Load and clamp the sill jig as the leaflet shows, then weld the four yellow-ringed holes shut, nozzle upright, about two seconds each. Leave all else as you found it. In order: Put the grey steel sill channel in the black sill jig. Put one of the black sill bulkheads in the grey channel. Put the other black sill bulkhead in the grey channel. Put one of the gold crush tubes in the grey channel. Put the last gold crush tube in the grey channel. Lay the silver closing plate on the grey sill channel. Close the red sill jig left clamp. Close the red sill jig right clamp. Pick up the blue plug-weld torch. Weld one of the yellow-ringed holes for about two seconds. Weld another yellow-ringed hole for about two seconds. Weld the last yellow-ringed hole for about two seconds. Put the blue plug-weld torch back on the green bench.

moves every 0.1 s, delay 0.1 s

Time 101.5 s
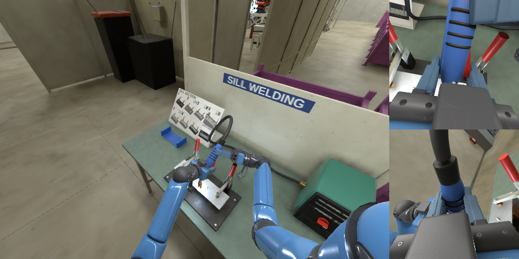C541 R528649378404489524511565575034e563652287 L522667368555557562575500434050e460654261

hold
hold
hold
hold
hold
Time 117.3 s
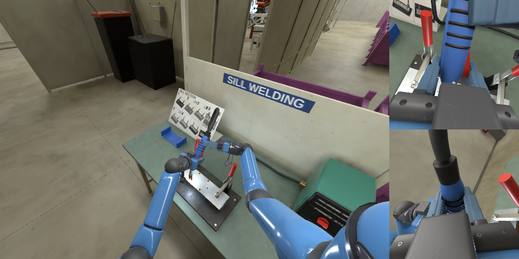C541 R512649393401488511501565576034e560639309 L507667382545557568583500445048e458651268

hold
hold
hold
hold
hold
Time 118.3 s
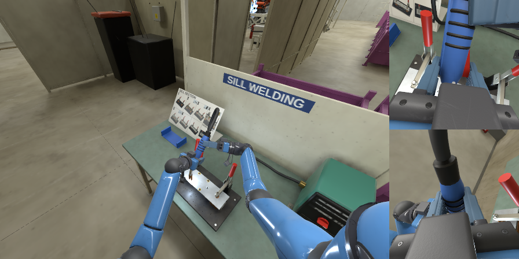C541 R512649393401488511501565576034e560639309 L507667382545557569583500445048e458651267

hold
hold
L499500500
R499499499502498499500
L500499500
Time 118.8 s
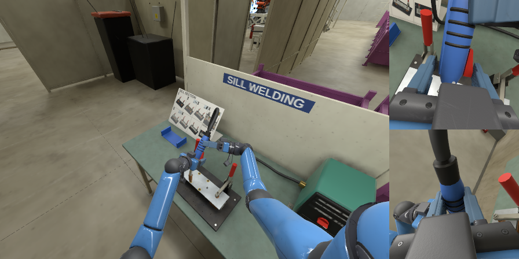C541 R512649393401488511500565576034e560639309 L507667382545557568583500445066e458651267

hold
hold
R499499498 L495491492
R499497498 L489482484
R499487498 L484476477
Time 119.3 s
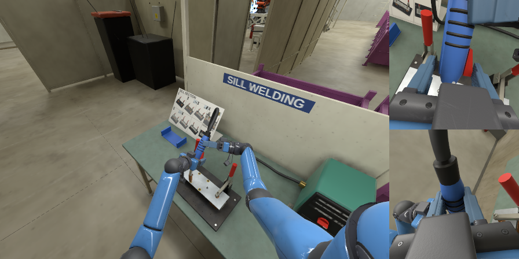C541 R512649393401488511500565576034e560639309 L506664380545557568583500445066e457652265

R500475498 L481471474
R505468493500501500500 L476472476
R511471484498503501500 L470476483
R521484473497505500500 L463484494
R530497466495507499500 L458491504
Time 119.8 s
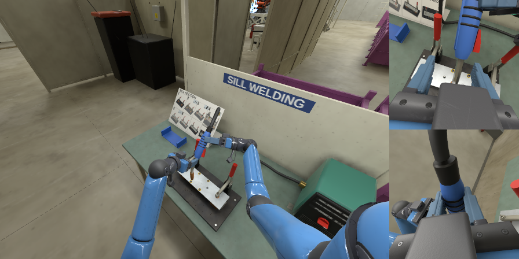C541 R516638388401491515505568573034e561646298 L493651369545557569583500445066e452655259

R533503462494508499500 L456495509
R533504461494508499500 L458496510
R533504461494507499500 L466496508500500500500
R533505461494508499500 L475498505
R533509462493508499500 L487499502
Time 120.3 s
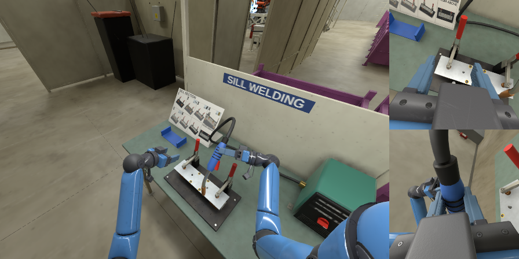C541 R536642366406501533521578559034e562656273 L470649374546557568583500444066e446653263

R533514463492508498500
R531523467490509497500
R529533472489509496500
R526540477488508495500
R523544480486508495500
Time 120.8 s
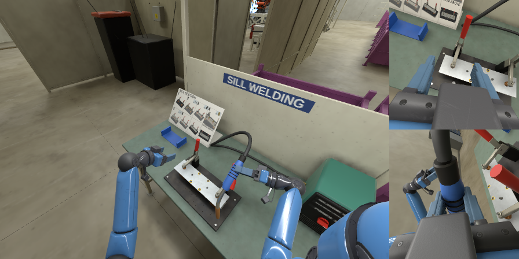C541 R553657349413518546536586536034e558659258 L469648374546557568583500444066e445653264

R519546481485507496500
R517547481485506496500
R514546481484506497500
R511546482483505498500
R510545483483504498500
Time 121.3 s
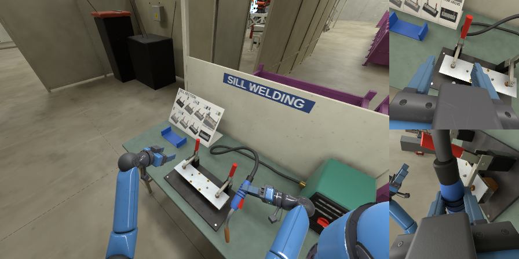C541 R562681340421537548546589507034e554660252 L469648374546557568583500444066e446653264

R510543485483504497500
R512538491483504496500
R516532497483503494500
R520525503484501492500
R521520508485501491500
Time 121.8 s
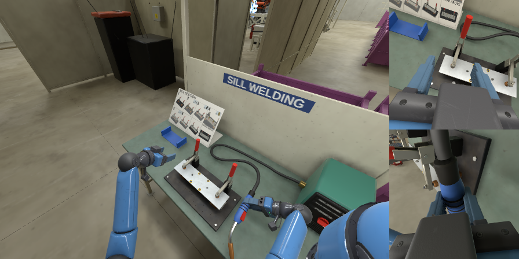C541 R569703336429559538554581475034e558659256 L469648374546557568583500444066e446653264

R522517510485501491500
R523516510485501491500
R523515511486501490500
R523514511486501490500
R522513510486501491500
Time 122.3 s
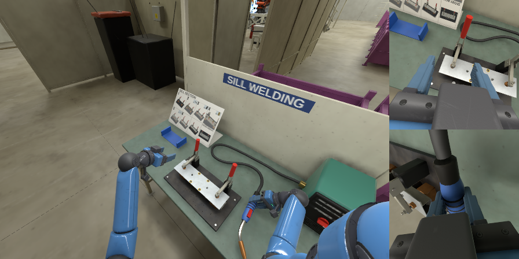C541 R583714342445582517568556453034e567657269 L469648374546557568583500444066e446653264

R520513508487500492500
R513516505491500494500
R506519503496501497500
R502516500498501499500
R501510499499500500500
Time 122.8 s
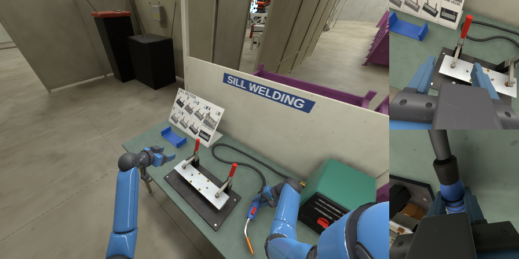C541 R589724345453588506572542445034e572654278 L469648374545557568583500444066e445653264

R500504499
hold
hold
hold
hold
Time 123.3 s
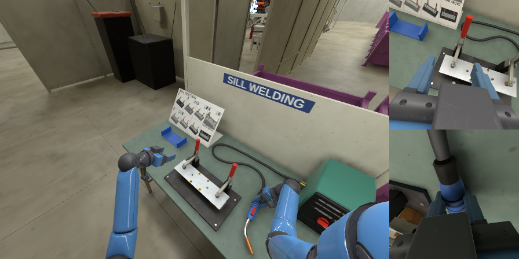C541 R590725346453588505572542445034e573653279 L469648374546557568583500444066e446653264

hold
hold
L501500500
hold
hold
hold
R500504499499500499512
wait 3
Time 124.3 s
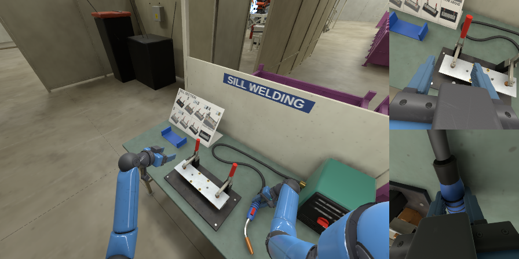C541 R590725346454588505572541445034e573653280 L470648374546557568583500444066e446653265

hold
hold
R504498498
R509488497
R508477496502500500500
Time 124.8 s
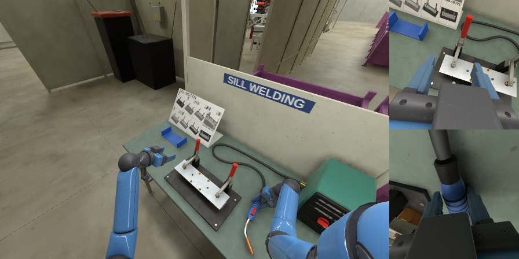C541 R591724345454588505573541445046e573653279 L469649374546557568583500444066e446653264

R502470494504500499500
R491467491506500498500
R479466489509500497500
R472465487511500497500
R470466487512500497500
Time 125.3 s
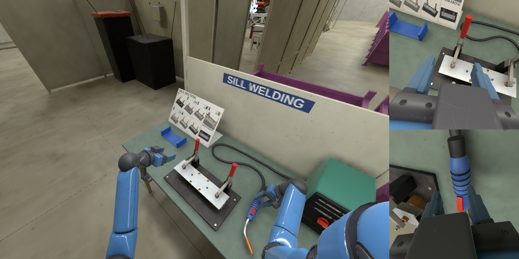C541 R587707341457589515574544449046e563658265 L469648374546557568583500444066e446653264

R474471488511500498500
R481478491508500498500
R488486495505500499500
R494494498
hold
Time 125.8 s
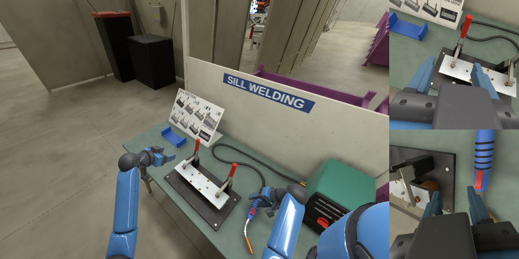C541 R576695336461588529576548456046e555660254 L469648374546557568583500444066e446653264

hold
hold
hold
hold
R501501501
hold
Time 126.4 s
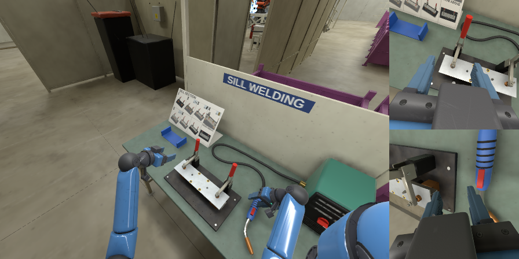C541 R576695336461587529576548456046e555659254 L469648374546557568583500444066e446653264

hold
hold
hold
hold
hold
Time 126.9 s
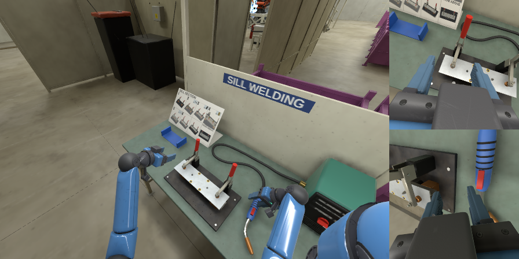C541 R576695336461587529576548456046e555659254 L469649374546557568583500444066e446653264

hold
hold
hold
hold
hold
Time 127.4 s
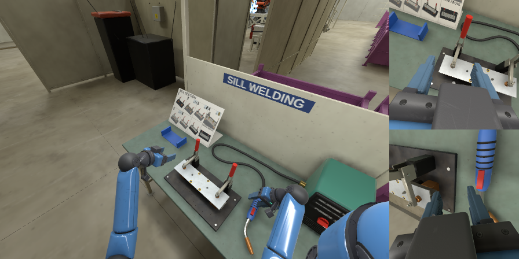C541 R576695336461587529576548456046e555659254 L469649374546557568583500444066e446653264

hold
hold
hold
hold
hold
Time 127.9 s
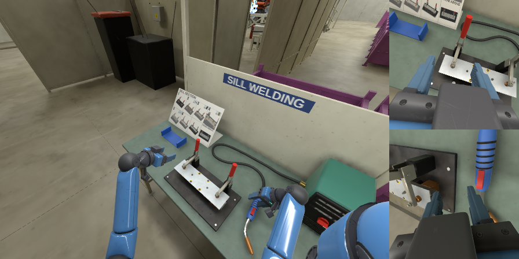C541 R576695336461587529576548456046e555659254 L469648374546557568583500444066e446653264

done
